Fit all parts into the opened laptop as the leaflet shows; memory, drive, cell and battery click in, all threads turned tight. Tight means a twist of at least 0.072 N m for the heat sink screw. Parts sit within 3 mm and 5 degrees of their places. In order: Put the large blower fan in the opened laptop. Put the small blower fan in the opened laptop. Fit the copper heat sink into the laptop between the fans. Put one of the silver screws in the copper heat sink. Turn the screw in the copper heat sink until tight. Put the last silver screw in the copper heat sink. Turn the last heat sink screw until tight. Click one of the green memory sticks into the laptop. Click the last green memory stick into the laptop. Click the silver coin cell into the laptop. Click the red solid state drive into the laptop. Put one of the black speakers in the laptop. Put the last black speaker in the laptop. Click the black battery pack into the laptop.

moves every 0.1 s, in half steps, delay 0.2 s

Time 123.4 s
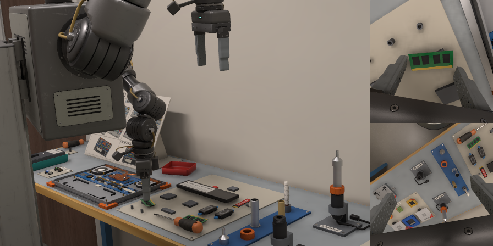C513 R512542580500600500461500592110e507440522 L458654674500600500504500600062e434553722

L500500500500602500500
L500500500500590500500e510492500
L500500500500576500500
L500500500501558498500
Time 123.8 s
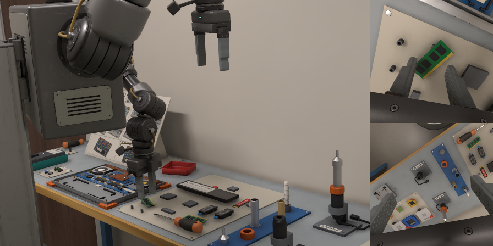C513 R512542580500600500461500592110e507440522 L458654674500600500568500573042e435551722

L498500499500540500500
L500498500500520500500
hold
L500500500
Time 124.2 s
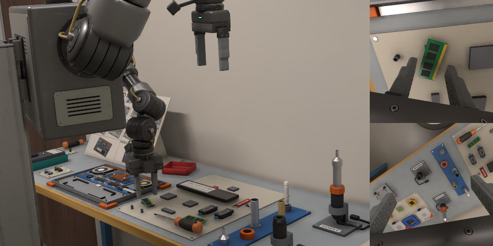C513 R512542580500600500461500592110e507440522 L458654674500600500592500538042e436550722

hold
hold
L501508498
L501520498
L501528498
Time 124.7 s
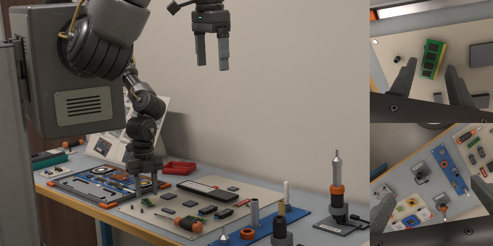C513 R512542580500600500461500592110e507440522 L458654674500600500593500536042e436550722

L500528500
L500518500
hold
L500500500
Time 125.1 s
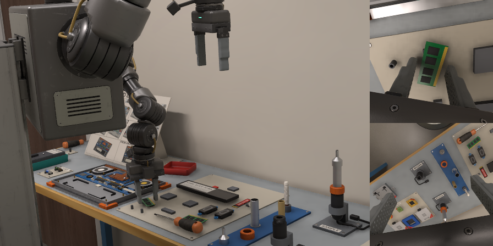C513 R512542580500600500461500592110e507440522 L458659674500600500593500536042e437553721

L500498500500500500460
L500498500500500500460
L500500500500500500460
hold
L500500500500500500490
L500500500500500500490
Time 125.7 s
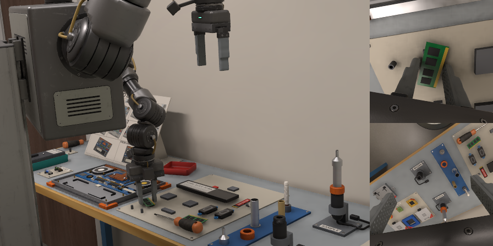C513 R512542580500600500461500592110e507440522 L458659674500600500593500536029e436554721

L500500500500500500490
L500486500
L500468500
L500458500
L500460500e508472506
L500472500
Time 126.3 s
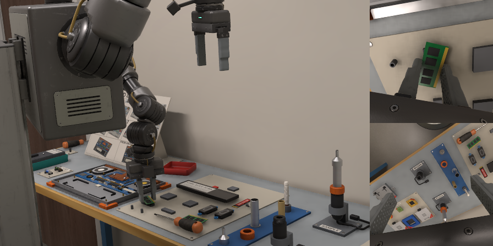C513 R512542580500600500461500592110e507440522 L458656674500600500593500536029e436552721

hold
hold
hold
L485500519500496500500
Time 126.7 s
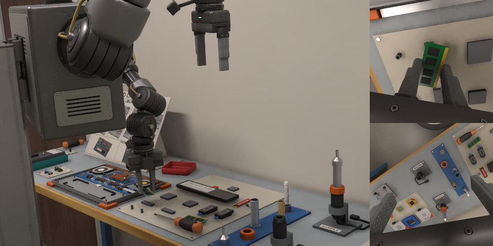C513 R512542580500600500461500592110e507440522 L458651674500600500593500536029e437548722

L467500540500492500500
L447500565500488500500
L436500579500486500500
L431500589500484500500
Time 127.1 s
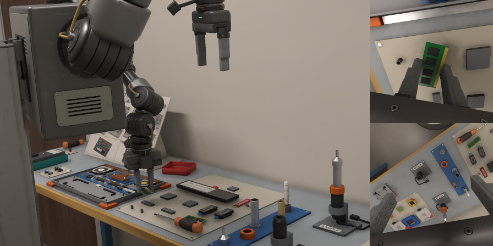C513 R513542580500600500461500592110e507440522 L456651677500600500592500538029e432547724

L432500591501484498500
L432498591501484498500e393460511
L430498590500482500500
L430498590500482500500
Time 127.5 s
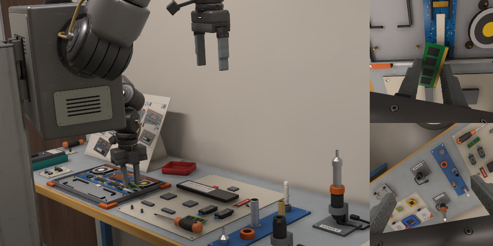C513 R512542580500600500461500592110e507440522 L443651694500600500588500547029e409541729

L430500590500484500500
L429500592500484500500
L429500592500482500500
L433502587502482501500
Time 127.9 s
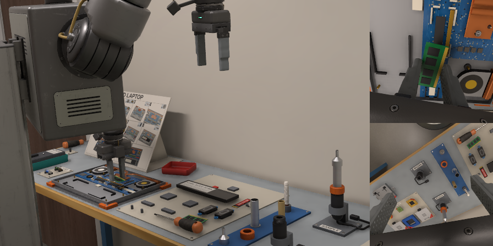C513 R512542580500600500461500592110e507440522 L429651712500600500582500557029e390534729

L438508581503484500500
L456518557501490498500
L473528535
L492522514
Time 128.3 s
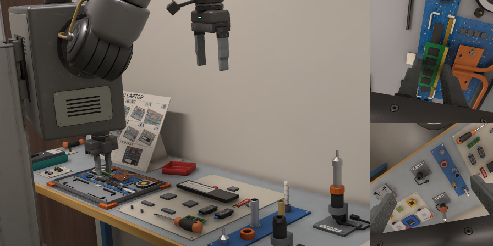C513 R512542580500600500461500592110e507440522 L415651730500600500575500567029e380530727

L496510505502500501500
hold
hold
hold
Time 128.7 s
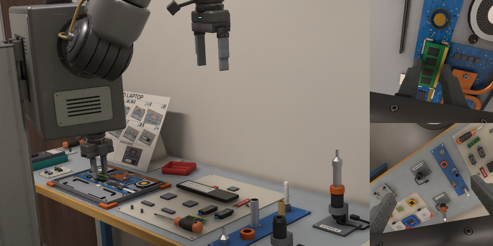C513 R512542580500600500461500592110e507440522 L411655735501600500573499568029e380532727

hold
hold
L503502500499500502500
L503506500
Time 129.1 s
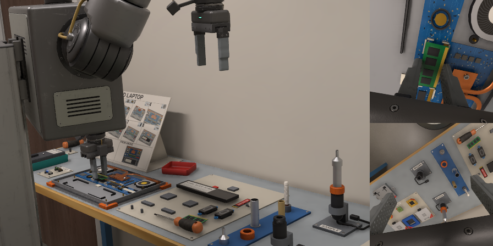C513 R512542580500600500461500592110e507440522 L411655734500600500573499568029e380532727

L503508500
L498508499
L498506499
L500504500
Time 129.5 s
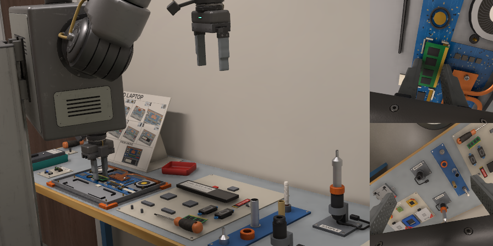C513 R512542580500600500461500592110e507440522 L412657734500600500573500568029e382533727

L500504500
L500504500
hold
L500500500
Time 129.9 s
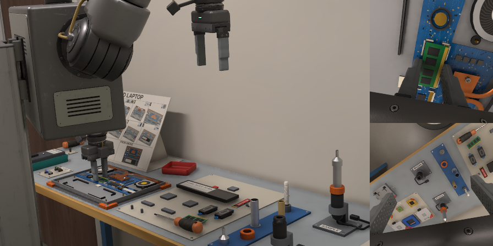C513 R512542580500600500461500592110e507440522 L412658734500600500573500568029e382533727

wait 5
L500504500
L500508500
L500512500
L500516500
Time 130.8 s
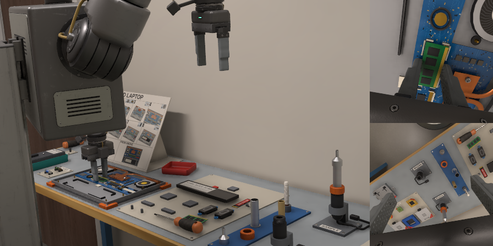C513 R512542580500600500461500592110e507440522 L412658734500600500573500568029e382533727

L500520500
L500522500
L500524500497500500500
hold
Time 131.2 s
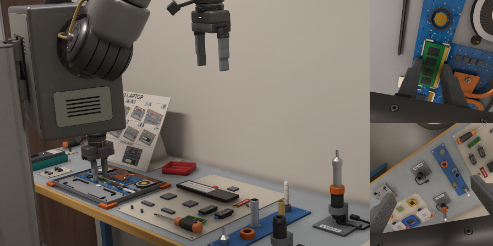C513 R512542579500600500461500592110e507440522 L412658734500600500573500568029e383534728

hold
hold
L500514500
L500508500
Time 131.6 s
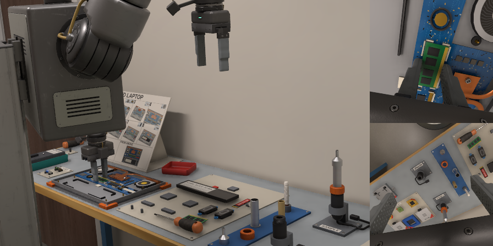C513 R512542579500600500461500592110e507440522 L411658734500600500573500568029e383534728

L500506500
L500504500498500499510
L500504500500500500506
hold
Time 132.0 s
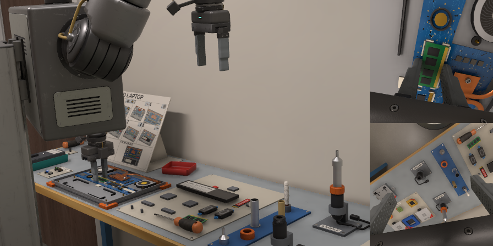C513 R512542580500600500461500592110e507440522 L411658734500600500573500568029e383534727

hold
L500498500
L500486497
L501474496
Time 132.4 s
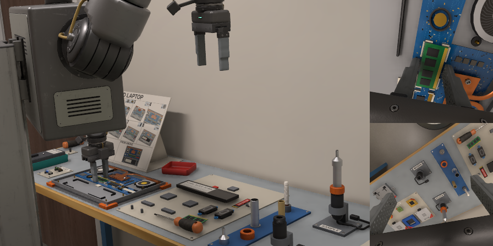C513 R512542580500600500461500592110e507440522 L412658735500600500573500568035e383534728

L510464487
L522460474
L545472449500498500500
L561488428500498500503
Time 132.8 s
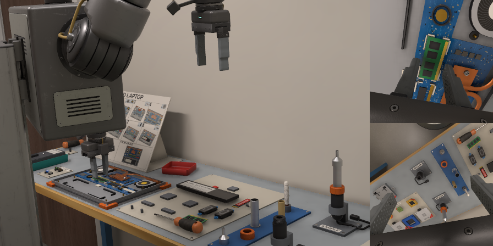C513 R512542580500600500461500592110e507440522 L413653733500600500573500568035e380531727

L572498414499496502500
L573500412
L574500411498496499500
L574500411e581528507
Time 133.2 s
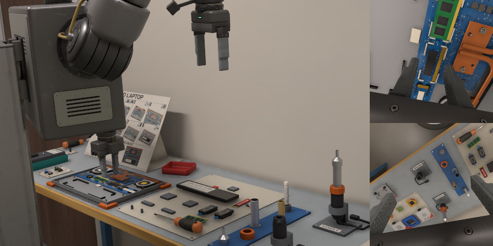C513 R512542580500600500461500592110e507440522 L425650719499600500572501570038e384533728

L573500412500496500500
L575500414
L573500412500496500500
L574500411
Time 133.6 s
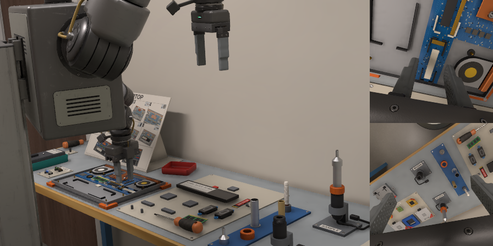C513 R512542580500600500461500592110e507440522 L439650701500600500570500572038e400538730

L573500412500496500500e617532479
L572500414
L573498412500496500500
L574500411
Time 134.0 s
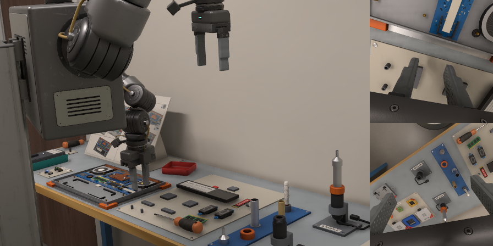C513 R512542580500600500461500592110e507440522 L454650684500600500568500573038e421546727

L573500412500496500500
L573500412e613520436
L573500412500496500500e610514431
L573500412
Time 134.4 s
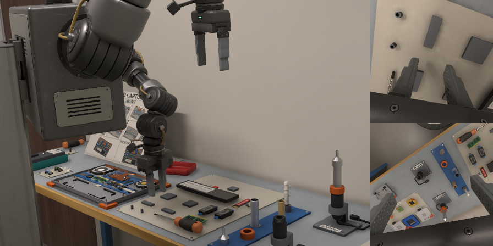C513 R512542580500600500461500592110e507440522 L469650666500600500566500575038e444552718

L574500411500496500500
L572498414
L571500416500498500500
L564504421500498500500
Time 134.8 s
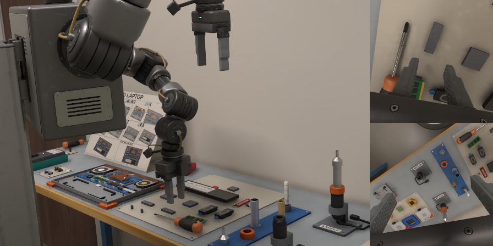C513 R512542580500600500461500592110e507440522 L484650649500600500565500576038e465555704

L549514440500498500500
L532520462500498500500
L513516483
L504506495
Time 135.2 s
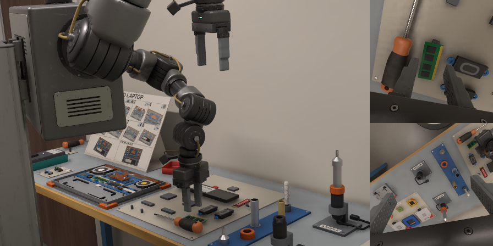C513 R512542580500600500461500592110e507440522 L495652635499600500564500577038e477558688

hold
hold
hold
L500512500e500502497
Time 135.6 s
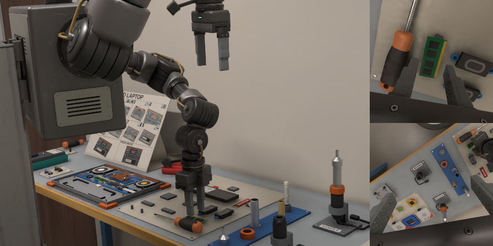C513 R512542580500600500461500592110e507440522 L496654634500600500563500577038e478559686

L500524500e498510496
L499530502e495514496
L499526502
L499514502
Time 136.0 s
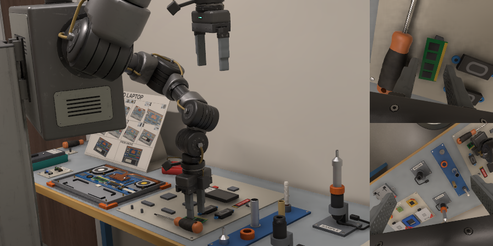C513 R512542580500600500461500592110e507440522 L497657634500600500563500577038e478560685

hold
hold
L500500500500500497462
L500500500
L500500500500500500500
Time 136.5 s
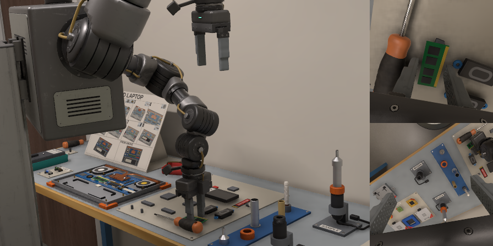C513 R512542580500600500461500592110e507440522 L496659634500600500563500577038e478562685

L500500500
L500490500
L500472500
L500458500
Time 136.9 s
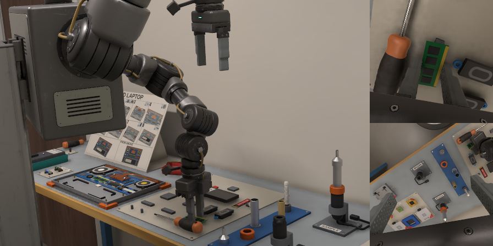C513 R512542580500600500461500592110e507440522 L496659634500600500563500577029e477562685

L500458500
L498470499
L500484500
hold
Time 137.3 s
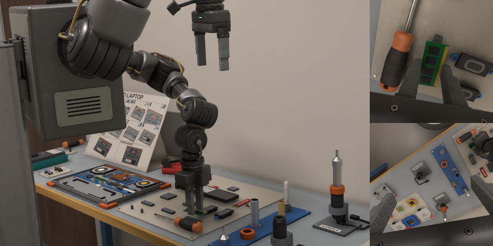C513 R512542580500600500461500592110e507440522 L496653634500600500564500577029e478558686

hold
L485500519
L468500538500502500500
L448500564
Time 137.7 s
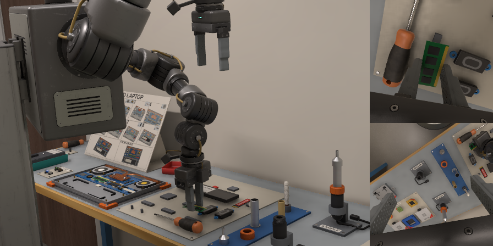C513 R512542580500600500461500592110e507440522 L496651634500600500563500577029e479557687

L434500578500504500500e438490576
L427500588500504500500e428486580
L426500589500504500500e418482583
L426500589500504500500
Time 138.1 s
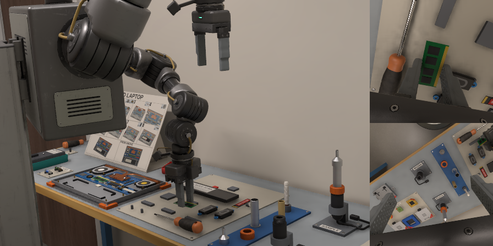C513 R512542580500600500461500592110e507440522 L488651645500600500565500576029e470556697

L426500589500504500500
L427500588499504502500
L426500589499504502500
L429500589500504500500
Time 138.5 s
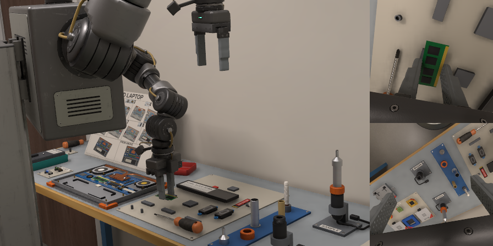C513 R512542580500600500461500592110e507440522 L473651662500600500567500574029e453553713

L426500589e385468547
L426500589500504500500e385462540
L427500588500504500500
L427500588500504500500
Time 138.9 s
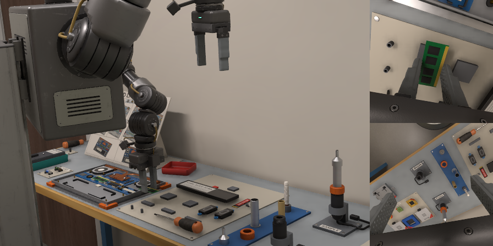C513 R512542580500600500461500592110e507440522 L458651680500600500569500573029e430548725

L426500589501504498500
L427498590501504498500
L427500590500504500500
L428502586500504500500
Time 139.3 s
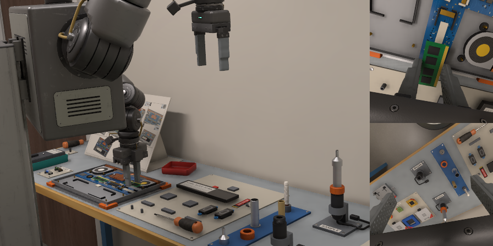C513 R512542580500600500461500592110e507440522 L443651698500600500571500571029e407541729

L434508578500504500500
L454518556
L474528533502502501500
L490522513
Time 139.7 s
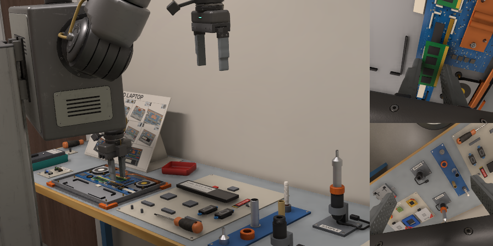C513 R512542580500600500461500592110e507440522 L429651715501600499573500569029e390535729

hold
L500500500
hold
hold
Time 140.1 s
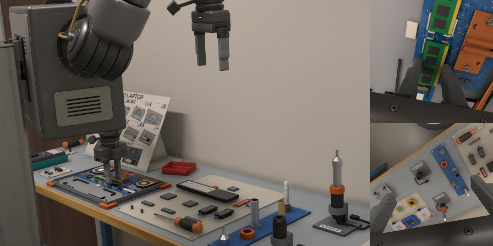C513 R512542580500600500461500592110e507440522 L426655719500600500573500568029e389536729

L500502500
L501504498498500499500
L501506498
L501506498
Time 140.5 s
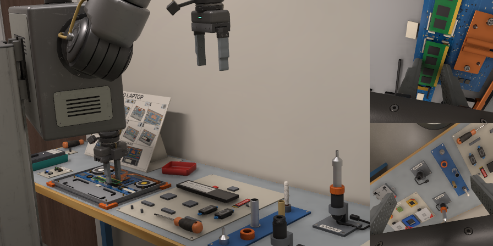C513 R512542580500600500461500592110e507440522 L425655719500600500573500568029e389536729

L500506497
L498506499
L498506499
L500506500
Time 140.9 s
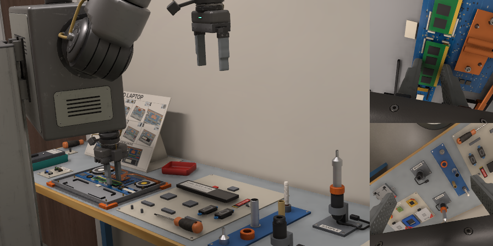C513 R512542580500600500461500592110e507440522 L426657719501600499573500568029e389537729

hold
hold
L500500500
hold
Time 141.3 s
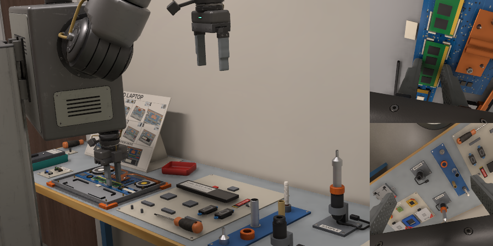C513 R512542580500600500461500592110e507440522 L426658719501600500573500568029e390537729

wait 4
L500504500
L500508500
L500512500
L500516500
L500518500
L500522500
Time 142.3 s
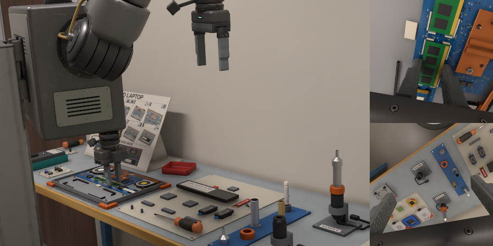C513 R512542580500600500461500592110e507440522 L426658719501600500573500568029e390538728

hold
hold
hold
L500516500
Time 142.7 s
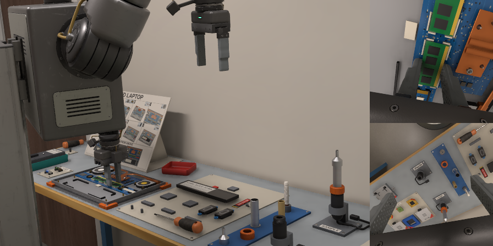C513 R512542579500600500461500592110e507440522 L426658719501600500573499568029e390538728

L500508500
L500506500
L500504500500502500510
L500504500500502500506
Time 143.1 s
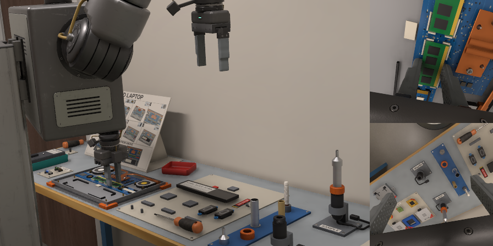C513 R512542580500600500461500592110e507440522 L426658719501600500573500568029e390538728

hold
hold
L500498500
L500486500
